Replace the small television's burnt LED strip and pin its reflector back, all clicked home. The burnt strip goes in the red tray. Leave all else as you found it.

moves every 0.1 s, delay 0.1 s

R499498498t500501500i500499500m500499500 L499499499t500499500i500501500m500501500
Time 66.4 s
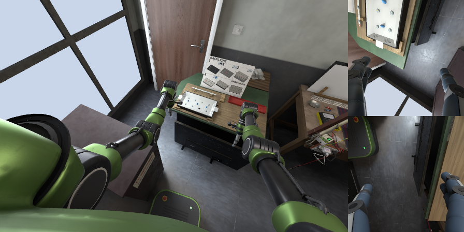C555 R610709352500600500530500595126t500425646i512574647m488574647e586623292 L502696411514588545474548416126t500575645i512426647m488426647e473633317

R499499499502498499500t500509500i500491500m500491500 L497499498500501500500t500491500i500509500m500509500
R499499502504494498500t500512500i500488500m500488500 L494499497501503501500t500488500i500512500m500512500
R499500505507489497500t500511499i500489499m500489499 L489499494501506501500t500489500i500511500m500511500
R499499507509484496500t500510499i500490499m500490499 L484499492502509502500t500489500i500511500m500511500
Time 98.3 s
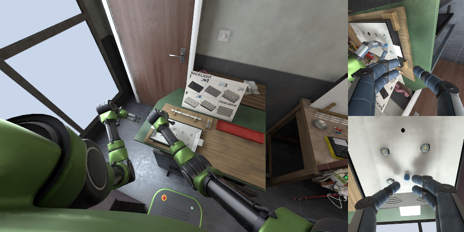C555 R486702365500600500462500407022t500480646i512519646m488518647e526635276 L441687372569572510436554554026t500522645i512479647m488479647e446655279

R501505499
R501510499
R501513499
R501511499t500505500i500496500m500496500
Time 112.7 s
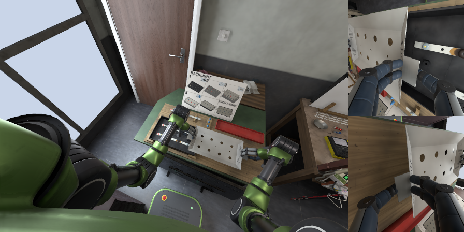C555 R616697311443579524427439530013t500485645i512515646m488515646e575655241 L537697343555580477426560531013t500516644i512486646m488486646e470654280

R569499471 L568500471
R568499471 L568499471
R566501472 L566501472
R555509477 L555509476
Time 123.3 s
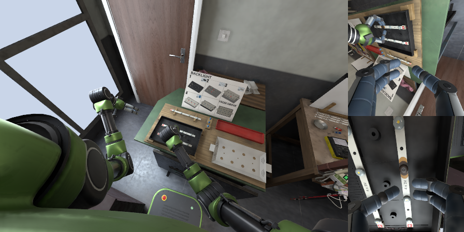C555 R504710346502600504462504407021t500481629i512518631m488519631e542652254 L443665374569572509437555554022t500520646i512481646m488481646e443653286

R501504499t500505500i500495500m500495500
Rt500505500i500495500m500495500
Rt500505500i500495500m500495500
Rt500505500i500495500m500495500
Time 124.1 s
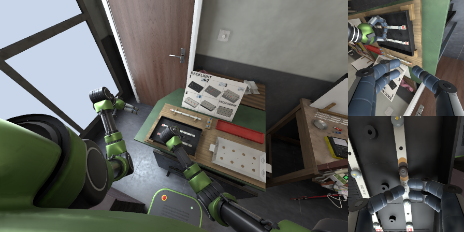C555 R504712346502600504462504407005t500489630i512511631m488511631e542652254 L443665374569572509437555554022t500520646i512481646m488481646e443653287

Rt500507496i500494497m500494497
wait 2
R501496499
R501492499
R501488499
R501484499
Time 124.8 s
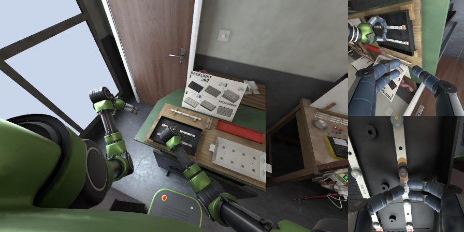C555 R504709346502600504462504407005t500489630i512511631m488511631e542652253 L443665374569572509437555554022t500520646i512481646m488481646e443653286

R502478499
R506470500500501500500
R523471502
R542478505500502500500
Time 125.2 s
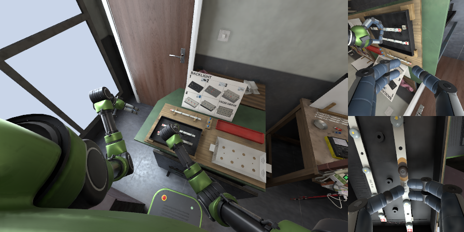C555 R508701346502600504462504408005t500489630i512511631m488511631e543652253 L443665374569572509437555554022t500520646i512481646m488481646e444653286

R559488508
R568494509500502500500
R571497510501502499500
R572499510501503499500
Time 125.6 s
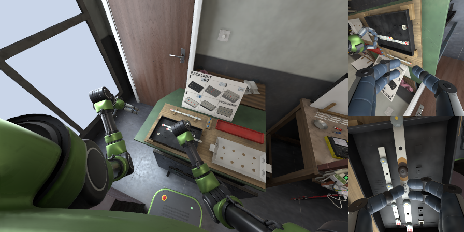C555 R525699349502600504460504408005t500489630i512511631m488511631e549654251 L443665374569572509437555554022t500520646i512481646m488481646e443653286

R572499510
R572499510501503499500
R573500510
R573500510501502499500
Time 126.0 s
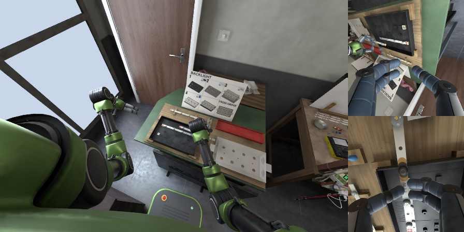C555 R548699353502600504457505410005t500489630i512511631m488511631e555655250 L443665374569572509437555554022t500520646i512481646m488481646e443653286

R573499510501502499500
R573499510501503498500
R572499510
R572499510501503499500
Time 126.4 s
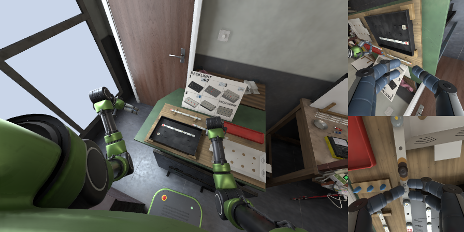C555 R571699356504600505455506411005t500489630i512511631m488511631e560654252 L442665374569572509437555554022t500520646i512481646m488481646e443653286

R572499510
R573499510501503499500
R573499510
R572499510501502498500
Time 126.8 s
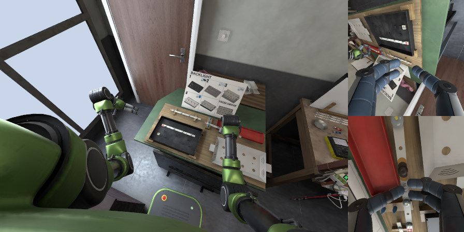C555 R596699360504600505453506412005t500489630i512511631m488511631e566652257 L442665374569572509437555554022t500520646i512481646m488481646e443653286

R570499509501502499500
R565500508501502499500
R552504506501502499500
R536508504
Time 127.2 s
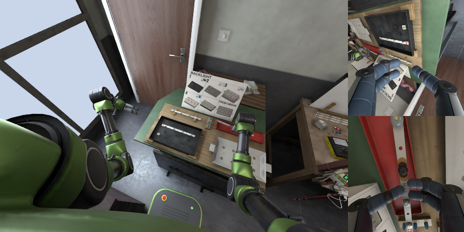C555 R614700363505600506451507413005t500489630i512511631m488511631e574649263 L442665374569572509436555554022t500520646i512481646m488481646e443653286

R519508502
hold
hold
R501500499
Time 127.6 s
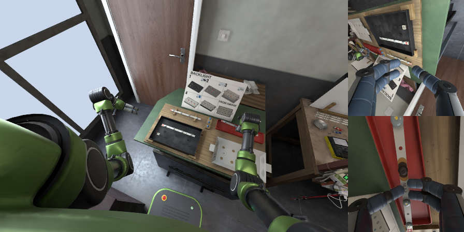C555 R619702364506600506451508413005t500489630i512511631m488511631e576648264 L442665374569572509436555554022t500520646i512481646m488481646e443653286

hold
hold
R501506500
R501513500
R501519500
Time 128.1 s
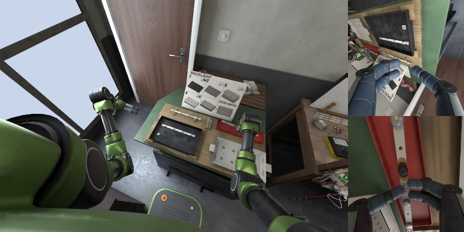C555 R619704364506600506451508413005t500489630i512511631m488511631e576648265 L442665374569572509436555554022t500520646i512481646m488481646e443653286

R500520500
R500517499
R500513499
hold
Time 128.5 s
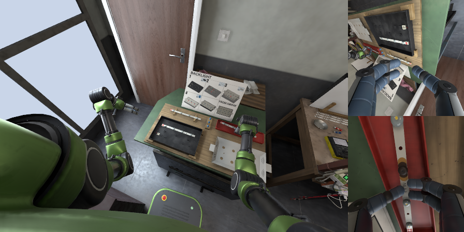C555 R619710364506600506451508413005t500489630i512511631m488511631e576647265 L442665374569572509436555554022t500520646i512481646m488481646e443653286

hold
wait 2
Rt500504498i500497499m500497499
R500499499t500501500i500499500m500499500
Rt500498500i500502500m500502500
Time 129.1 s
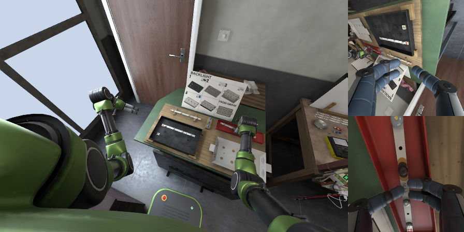C555 R619710364506600506451508413005t500489630i512510631m488510631e576647265 L442665374569572509436555554022t500520646i512481646m488481646e443653286

Rt500497500i500503500m500503500
Rt500495500i500505500m500505500
R500497499t500493500i500509500m500507500
R500488499i500508500
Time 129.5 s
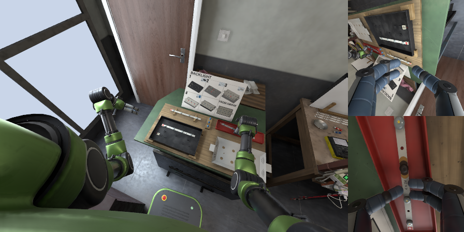C555 R619710364506600506451508413014t500484630i512515631m488515631e576647265 L442665374569572509436555554022t500520646i512481646m488481646e443653286

R499479499
R493472502i500502500
R483471505500499500500i500499500
R467474511500498500500
